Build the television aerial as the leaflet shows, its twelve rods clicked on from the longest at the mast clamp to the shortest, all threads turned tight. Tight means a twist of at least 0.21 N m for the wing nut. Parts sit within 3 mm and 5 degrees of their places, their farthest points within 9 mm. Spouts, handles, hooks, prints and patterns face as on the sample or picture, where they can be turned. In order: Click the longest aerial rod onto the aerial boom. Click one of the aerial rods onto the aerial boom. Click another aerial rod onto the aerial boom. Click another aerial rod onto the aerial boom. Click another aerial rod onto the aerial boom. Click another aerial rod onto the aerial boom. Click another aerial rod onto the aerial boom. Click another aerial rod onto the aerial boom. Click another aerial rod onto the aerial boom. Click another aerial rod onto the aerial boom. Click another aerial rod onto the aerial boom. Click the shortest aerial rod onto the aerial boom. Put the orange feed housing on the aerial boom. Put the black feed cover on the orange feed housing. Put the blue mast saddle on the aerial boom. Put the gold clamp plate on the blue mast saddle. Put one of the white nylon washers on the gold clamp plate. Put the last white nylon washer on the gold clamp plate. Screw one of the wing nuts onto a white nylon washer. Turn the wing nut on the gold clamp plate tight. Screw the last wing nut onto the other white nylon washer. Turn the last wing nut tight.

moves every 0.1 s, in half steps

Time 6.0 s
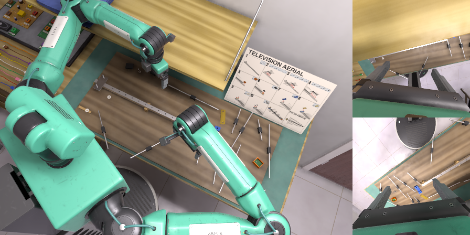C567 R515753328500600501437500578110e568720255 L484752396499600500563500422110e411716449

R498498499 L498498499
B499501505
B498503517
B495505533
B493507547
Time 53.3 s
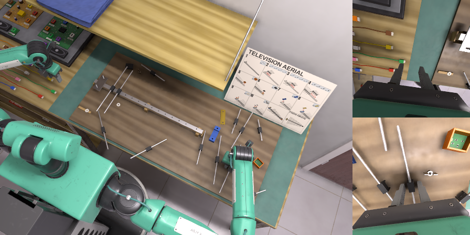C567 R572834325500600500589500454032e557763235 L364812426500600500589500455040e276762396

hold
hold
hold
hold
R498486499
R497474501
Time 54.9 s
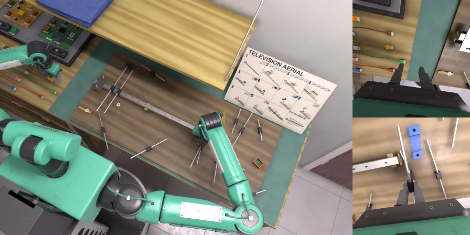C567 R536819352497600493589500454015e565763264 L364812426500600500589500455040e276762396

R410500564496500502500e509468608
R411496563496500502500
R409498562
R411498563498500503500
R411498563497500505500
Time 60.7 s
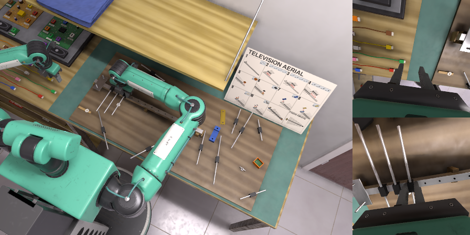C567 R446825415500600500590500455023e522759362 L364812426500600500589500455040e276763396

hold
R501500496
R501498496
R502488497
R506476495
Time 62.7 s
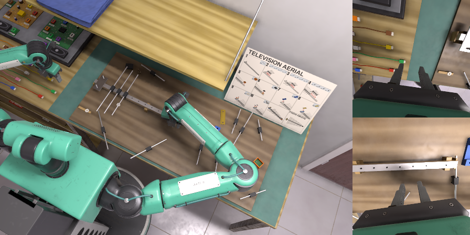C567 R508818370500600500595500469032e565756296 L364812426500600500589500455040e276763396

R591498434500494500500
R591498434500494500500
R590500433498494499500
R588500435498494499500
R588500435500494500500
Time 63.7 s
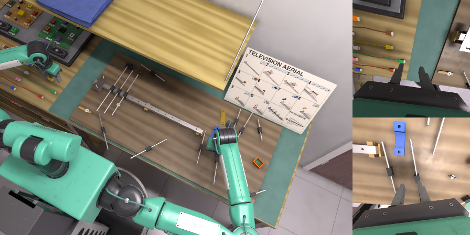C567 R555820337499600500598501479032e561762245 L364812426500600500589500455040e276762396

R520516485
R506510495
hold
hold
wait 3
R497498501
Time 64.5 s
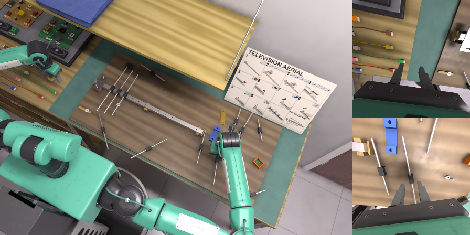C567 R558822336500600500598500480032e560763243 L364812426500600500589500455040e276762396

hold
hold
hold
R498506499
R498516499
R500530500
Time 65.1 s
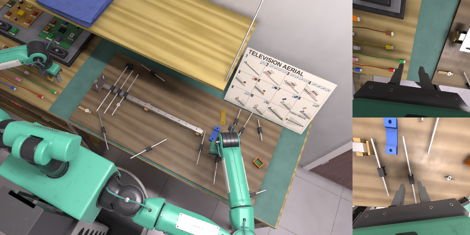C567 R557824336500600500598500480032e560763243 L364812426500600500589500455040e276762396

R500538500502500501500
R500538500
R499532497
R498522499
R498512499
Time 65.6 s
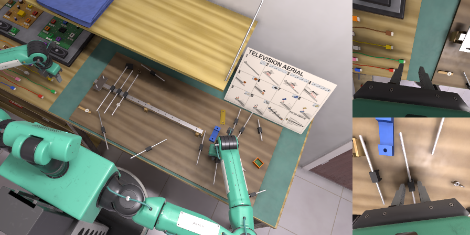C567 R558833336500600500598500480032e561764244 L364812426500600500589500455040e276762396

R498504499
hold
hold
R498498499500500500468
hold
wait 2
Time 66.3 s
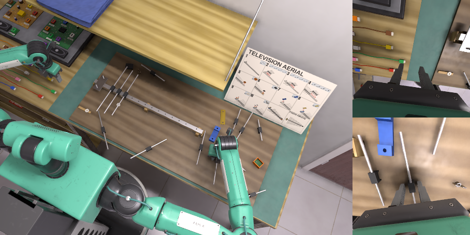C567 R557834336500600500598500480028e561764244 L364812426500600500589500455040e276762396

hold
hold
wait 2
R499488497
R498474499
R490454508
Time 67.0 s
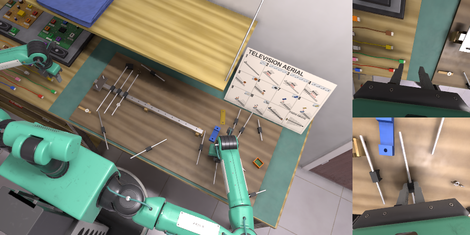C567 R557831336500600500598500480015e560764244 L364812426500600500589500455040e276762396

R476442517497502501500
R452444535496504502500e516484547 Le502502501
R429456551496506502500e519482571
R418472560494506501500e522482588
R414484562493506503500e520484598
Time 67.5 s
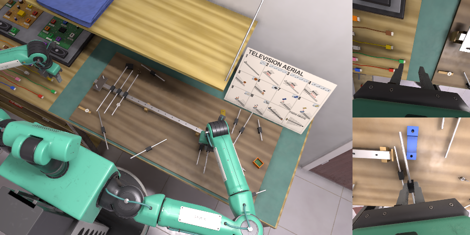C567 R544820347499600497597501476015e564760258 L364812426500600500589500455040e276763396

R411492563495506504500 Le502494501
R412496561496506502500
R412498561496506502500
R413500564496508502500
R413498564495508504500
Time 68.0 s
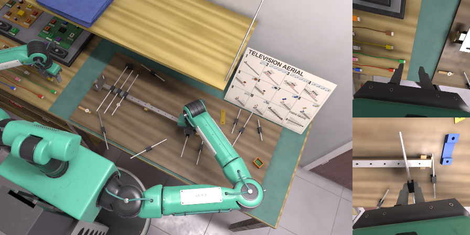C567 R520819364496600492596501470015e566757286 L364812426500600500589500455040e276762396

R413498564493506503500
R414498562494506501500e473494617
R414498562496506502500e469494609
R414498562496506502500e461492607
R414498562496506502500 Le502498504
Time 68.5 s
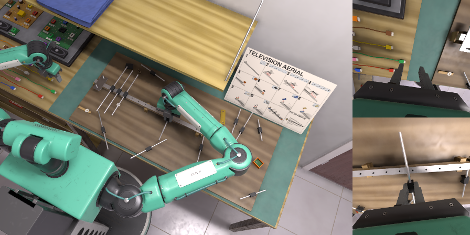C567 R497819381494599487594501465015e559755316 L364812426500600500589500455040e276763396

R414498562496508502500
R414498562496508502500
R414500562496506502500
R414498562496506502500
R420498557496506502500
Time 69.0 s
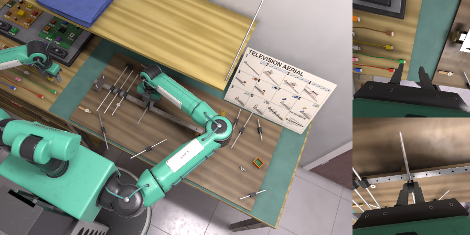C567 R474819398491598482591501459015e543755342 L364812426500600500589500455040e276763396

R429500551496506502500
R439502543497504501500
R448502537497504501500
R458504529
R469506520499502502500
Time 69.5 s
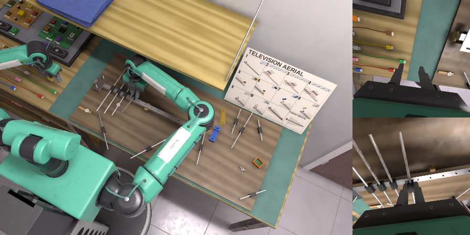C567 R458819410490597479590500455015e529757356 L364812426500600500589500455040e276763396

R483508510
R493508503
hold
R501500498
hold
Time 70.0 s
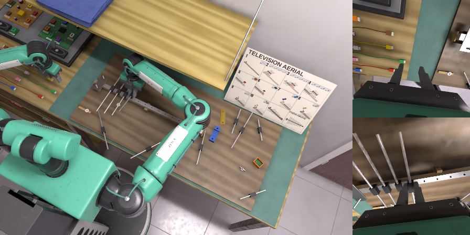C567 R455821412489597479589500455015e527758358 L364812426500600500589500455040e276763396

hold
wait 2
R502498494
hold
R503498495
hold
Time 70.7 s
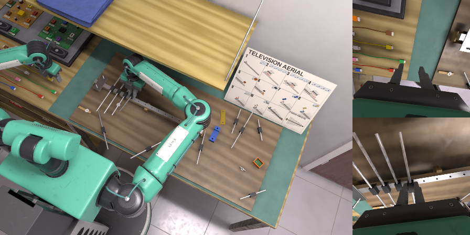C567 R455821412489597479589500455015e527758358 L364812426500600500589500455040e276763396

hold
hold
R500508500
R500518500
R497514493
R495504487503500499500
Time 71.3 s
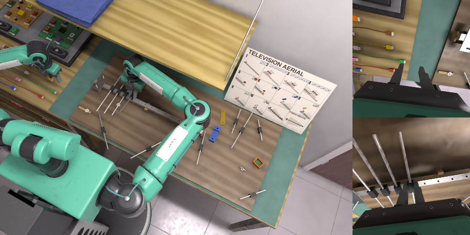C567 R455824412489597479589500455015e527760358 L364812426500600500589500455040e276763396

R496500488512500493500
R498502492522500489500
R499502494526500486500
R501504496526500486500
R502512497516500491500
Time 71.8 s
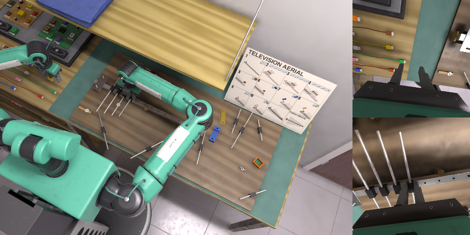C567 R455825410499600497589500455015e529755356 L364812426500600500589500455040e276763396

R503518499
R503524499
R503530499
R503532499
R503530499
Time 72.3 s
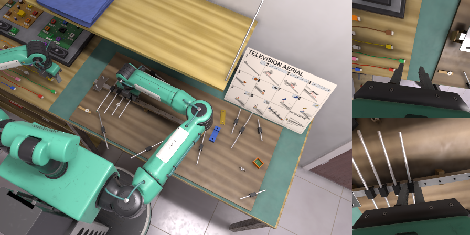C567 R455825410500600500589500455015e529755356 L364812425500600500589500455040e276762396

R503520499
R503506499
R503498499
R503490499
hold
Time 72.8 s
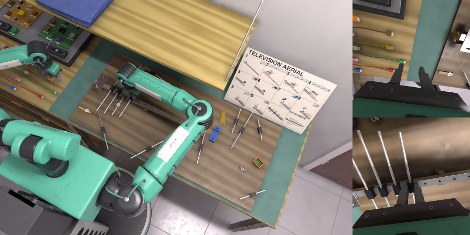C567 R455825411499600499589500455015e529755356 L364813426500600500589500455040e276763396

hold
hold
R501494498501500498500
hold
hold
R501500498
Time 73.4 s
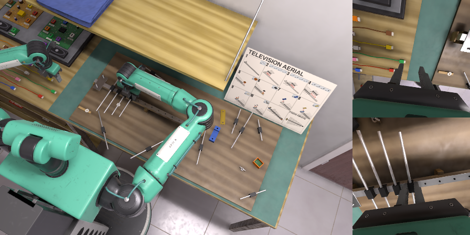C567 R455825411500600500589500455015e529755356 L364812426500600500589500455040e276763396

R501506498501500498511
hold
hold
hold
hold
hold
